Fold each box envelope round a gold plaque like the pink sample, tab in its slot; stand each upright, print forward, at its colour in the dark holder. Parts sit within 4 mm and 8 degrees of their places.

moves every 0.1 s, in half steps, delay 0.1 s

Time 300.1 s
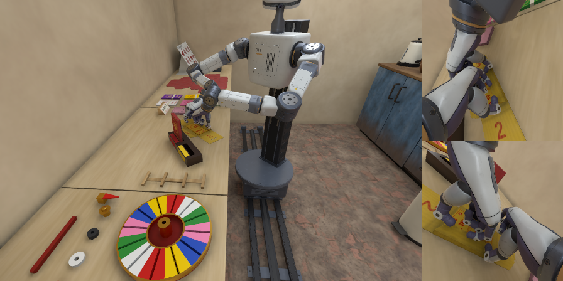C532 R471625492476595481424469442035t515513612i515582614m506543574r490540566l478539559e473584595 L489629481503600494561493421014t517472607i516429611m506457574r490460566l479460560e577584439

R490478494511500486500t500499500 L503528499
R484484488514500481500 L505530496
R475494480519500477500t500500499 L506532494
R466502472522500472500 Lt500501499i500499502
R461506468525500468500 Lt500496498i500503501m500500498r500500498l500500498
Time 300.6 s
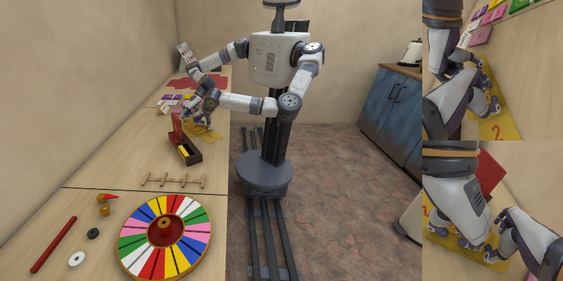C532 R469622490488599491421485440037t515511613i515582614m506543574r490540566l478539559e471579590 L489631482502600495561495421011t517472606i518435605m506457574r490460566l479460560e578586440

R459510467525500468500 Lt501492497i501507500m500500497r500500497
R464508471521500471500e497478448 Lt501489496i501510499m500500497l501500497
R472506478517500477500 Lm500500497r500500497
R482504487511500486500 Lt500497500i500504502m500500497r500500497l501499498
R493504493 Lt499510505i498492507m500500502r500500502l500500502
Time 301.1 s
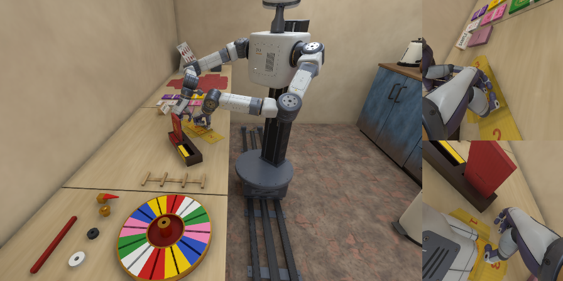C532 R461623484514599510422517440036t515511612i515582614m506543574r490540566l478539559e470574578 L489631482502600496561495421000t518462602i519441602m506457571r490460563l479460557e578586440

Lt499511505i498490508r500500502l500500502
Lt499510504i497488509m500501503
Lt500508503i497488509m500500502r500500502l500500502
Lt500507502i497488508m500499502
Lt500506502i497487509
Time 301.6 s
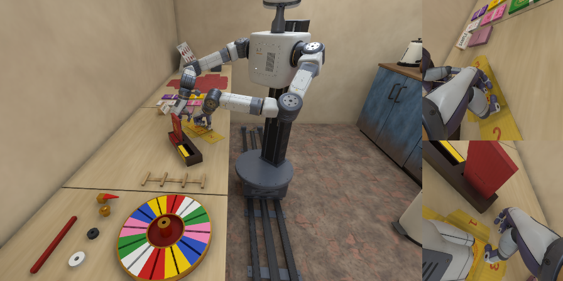C532 R461623484516598512422520441036t515511612i515582614m506543574r490540566l478539559e470574576 L490631482502600496561495421007t517470606i518438604m506457573r490460565l479460558e578586440

R495504497 Li497486509l500501500
R492506497 Li497485509
Li497484509
hold
R497504498 Lt501501501i497483509
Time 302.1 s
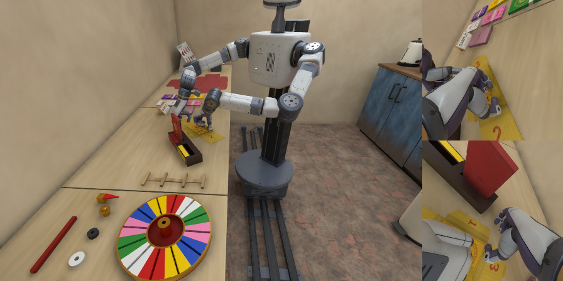C532 R460624483516598512422520441036t515511612i515582614m506543574r490540566l478539559e470574576 L490631482502600496561496421013t517474607i518437606m506456574r490460566l478461559e578586439

hold
Rt500501499i500499498 Lt501500500i496483508
R499510494t502510494i502490494 Lt500499500i496482508
R504518490501498498500t501508499i501493499m500500499r500500499l501500499
R504524490t501504495i501497496m500501500r499500500l501500500 Lt500498500
R499524494i500499498m500500501r499500500 Li496482508
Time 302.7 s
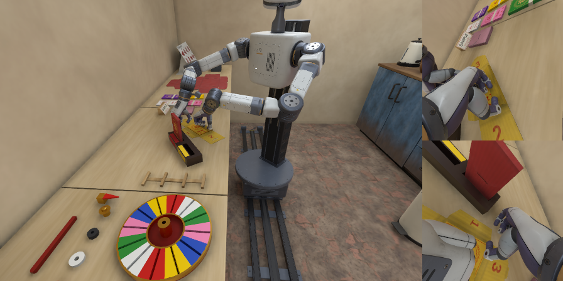C532 R461625482516598512423521440025t516519609i516575610m506543574r490540566l479539559e471575575 L490630481502600496561496421012t518474607i518436606m506456575r490460566l478461559e578586439

R496524500i500501497m500500501r500500501l500500501
R497524501t500503499i500497499 Li496481507
R497524501t501510498i502489496m500500498r500500498l500500499 Lt500499499
R498522499t500504500i500497500m500500499r500500499l501500500
R499518502t501505499i501495499m500500499r500500499l500500499
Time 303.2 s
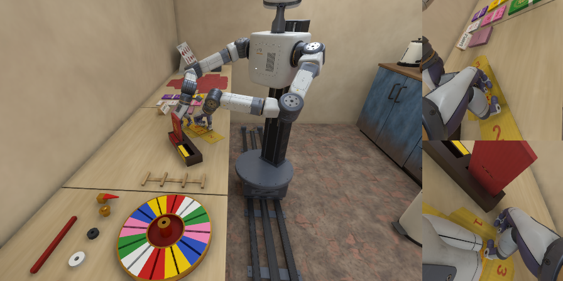C532 R462631482516598513423521440016t517524605i518568606m506544573r490540565l479539559e472578575 L490630481502600496561496421011t518472606i518435606m506456575r490460566l478461559e579586439

R502512504t500497501i499505502m500500501r500500501l500500501
R503510507 Li496481507
R503508507i499505502
R501506506
R500500504i499502502
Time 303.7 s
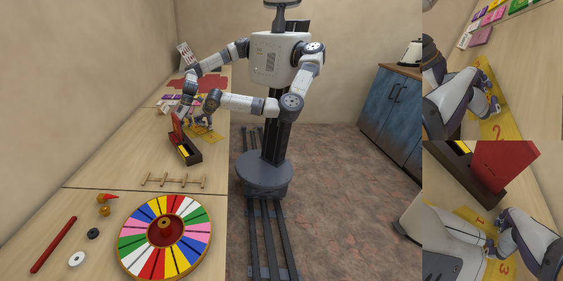C532 R463631483516598512422520440021t517522606i517573607m506544574r490540566l478539560e472578576 L490630481501600496561496421011t518472606i518435606m506456575r490460566l478461559e579586439

R494498501
R485502493i500500502 Li496481508
R483508489501500498500i500499500
R490514494
R496514500i500499499
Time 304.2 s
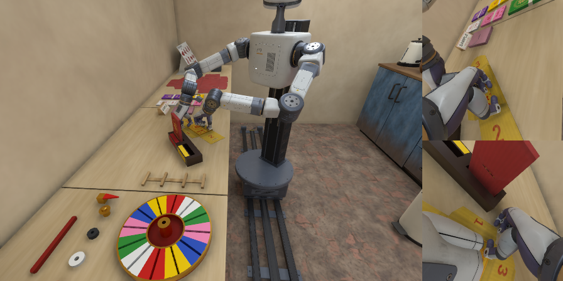C532 R462631482516598513423521440021t517521606i517572608m506544574r490540566l478539560e472578575 L490630481501600496561496421011t518472606i518435606m506456575r490460566l478461559e579586439

R502512504
R506512506
R505512508
R503510507
Li496482508
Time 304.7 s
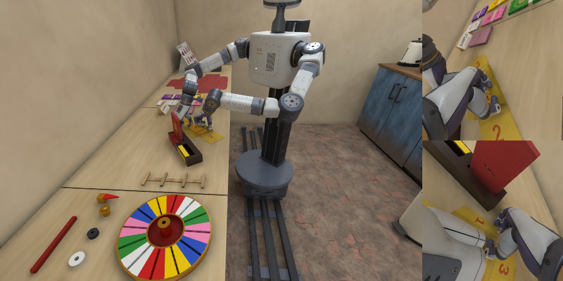C532 R463631483516598512422520440022t517521606i516574607m506544574r490540566l478539560e472578576 L490631481501600496561496421011t518472606i518435606m506456575r490460566l478461559e579586439

R500504504i500497501
R500498504
R501490506i501495500
R503486507i501494499
R505484508
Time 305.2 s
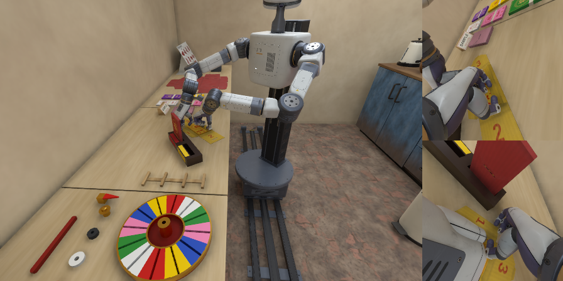C532 R464628484517598513423521440021t517521606i517571608m506544574r490540566l478539560e471577576 L489631482501600496561496421014t518472606i517430607m506456575r490460566l478461559e578586439

R507486507i500500499 Li497488507
R508488505i500502500 Li498490507
R510492506e496490507 Li498491507
R507494507 Li498492507
R507498507 Li498493507
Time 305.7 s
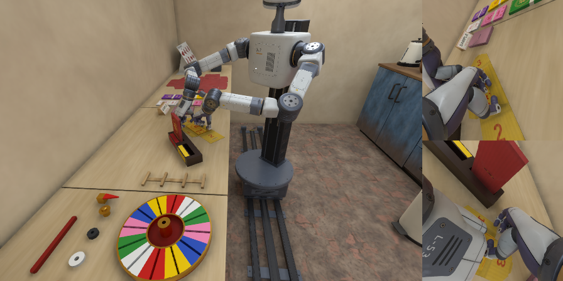C532 R466625486517598513423521440021t516521606i517572608m506544574r490540566l478539560e471575578 L489631482502600496561496421014t518472606i517429607m506456575r490460566l478461559e578586440

R501498503 Li498494507
R492496495 Li498495507
R482500487 L505532496i498496507
R475512480
R475526480 Li499496506
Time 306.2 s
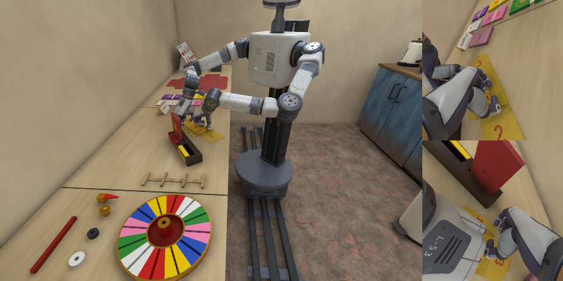C532 R464625485517598513423521440021t516521606i517572608m506544574r490540566l478539560e471575577 L489630482501600496561496421013t518471606i517431608m506456575r490460566l478461559e578586440

R480534483
R489532491 Li499496506
R497526498 Li499497506
R505516503
R510508506 Li499497506
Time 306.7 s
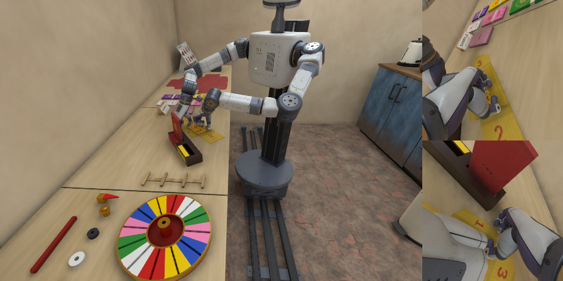C532 R462631483517598513423521440021t516521606i517572608m506544574r490540566l478539560e472577575 L489630482501600496561496421012t518471606i517432608m506456575r490460566l478461559e578586440

R511502509 Li499497506
R513498510 Li499498505
R514498511
R514496511i500494498
R514496511i500491498
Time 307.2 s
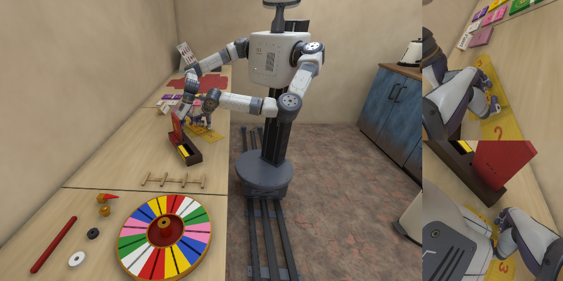C532 R465630486516598512423521440025t516521606i516579609m506544574r490540566l478539560e472578578 L489631483502600496561496421012t518471606i517434608m506456575r490460566l478461559e578586440

R515494510i501489497
R515496510i501487497 Li498496505
R517498511i502485496
R520502513i502483495
R522506514i502483495
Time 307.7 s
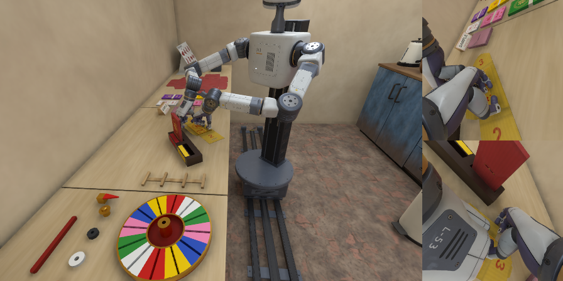C532 R468626488516598512422520440023t517521606i516574606m506544574r490540566l478539560e471577580 L490631483502600496560496420011t518471606i518436608m506456575r490460566l478461559e578586440

R522512514500498500500i502488498e499500513 Li498494505
R515510510496500507500
R514510508491500511500i500498500
R514512508488500516500i499501501 Li498493506
R509514508488500516500i499503502
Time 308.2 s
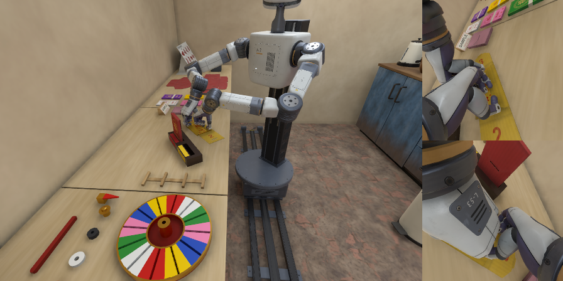C532 R473628491509599507421511439017t516521606i518564605m506544574r490540566l478539560e471578585 L490631483502600496560496420011t517471606i518435607m506456575r490460566l478461559e578586440

R506514506490500513500i498505502
R501514503489500507500i498505502 L505526489
R494516501487500499500i498506502 L508520486i497493506
R493518500484500492500i498506503 L510512487
R493520500484500488500i498508504 L506504490496498495500
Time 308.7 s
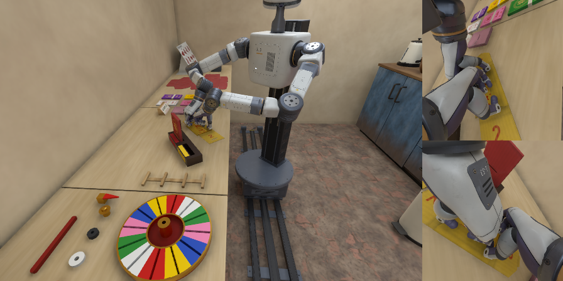C532 R474629492503600496421500439018t516521606i518566605m506544574r490540566l478539560e472581590 L491630482502600496561495421012t517471606i517432609m506456575r490460566l478461559e579586439

R494520501485500486500i497509505 L504496493
R494520501488502485500i497511505 L501490494i499499501
R496518500490502489500i497510505 L506486483500500500500i500501499
Ri497510505 L518484464503500502500i501504497
Ri497510505 L533488443507500504500i501505496
